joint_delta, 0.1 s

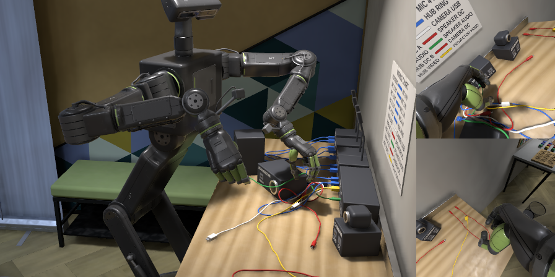R joints 111 95 -100 125 -108 72 -82, 423 -391 290, 29 46 -84, 60 -77 -22, 8, tips 18 31 106, 18 64 108, 6 44 74, -10 40 66, -21 39 60. L joints 93 27 -119 121 -152 68 -65, 448 35 121, 12 -14 -98, -99 7 -13, 28, tips 15 -25 125, 23 -68 126, 7 -69 125, -10 -40 66, -22 -39 60. Torso joints 461. Base. Camera 845 -1393 794, -44 83 -35, 89 46 0

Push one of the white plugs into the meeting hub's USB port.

R500500500499501500499499t500500500i500500500m500500500r500500500l501500499 L498502497498494489494501t500500500i500500500m500500500r500500500l500501499
